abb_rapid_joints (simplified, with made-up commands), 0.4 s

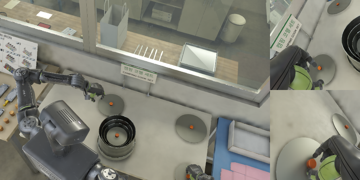R joints 61 72 -89 54 142 -54 -89, 448 -536 25, 1 0 -100, 70 71 1, 16, tips 15 25 125, 15 70 126, 6 43 75, -10 40 66, -21 39 60. L joints 94 58 -86 124 73 -65 41, 442 151 253, -1 -1 -100, -87 50 0, 21, tips 15 -22 124, 15 -71 125, 6 -44 74, -10 -40 66, -21 -39 59. Torso joints 450. Base. Camera -200 -408 1441, 56 27 -78, 55 -83 9
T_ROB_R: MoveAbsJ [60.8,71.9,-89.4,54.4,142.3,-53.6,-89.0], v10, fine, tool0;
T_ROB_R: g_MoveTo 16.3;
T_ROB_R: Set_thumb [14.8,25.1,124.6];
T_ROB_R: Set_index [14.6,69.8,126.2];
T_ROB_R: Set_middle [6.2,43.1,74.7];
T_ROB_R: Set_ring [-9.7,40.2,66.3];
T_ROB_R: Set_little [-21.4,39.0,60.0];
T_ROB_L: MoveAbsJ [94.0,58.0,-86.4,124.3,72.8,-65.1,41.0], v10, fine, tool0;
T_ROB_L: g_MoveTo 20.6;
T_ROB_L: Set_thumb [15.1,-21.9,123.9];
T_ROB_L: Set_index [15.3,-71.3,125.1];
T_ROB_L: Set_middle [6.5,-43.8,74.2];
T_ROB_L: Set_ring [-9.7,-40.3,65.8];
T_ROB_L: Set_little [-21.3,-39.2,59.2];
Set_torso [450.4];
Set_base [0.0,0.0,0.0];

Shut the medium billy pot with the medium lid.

T_ROB_R: MoveAbsJ [60.6,71.7,-89.5,54.2,142.3,-53.5,-89.0], v10, fine, tool0;
T_ROB_R: g_MoveTo 0.0;
T_ROB_R: Set_thumb [15.9,41.2,120.7];
T_ROB_R: Set_index [17.0,52.4,121.8];
T_ROB_R: Set_middle [6.2,43.1,71.7];
T_ROB_R: Set_ring [-9.7,40.2,63.3];
T_ROB_R: Set_little [-20.3,39.0,57.0];
T_ROB_L: Set_thumb [15.2,-21.9,124.0];
T_ROB_L: Set_index [15.2,-71.4,125.2];
T_ROB_L: Set_middle [6.4,-43.2,73.4];
T_ROB_L: Set_ring [-9.8,-40.3,65.7];
T_ROB_L: Set_little [-21.0,-39.3,59.2];
Set_base [0.2,0.0,0.0];
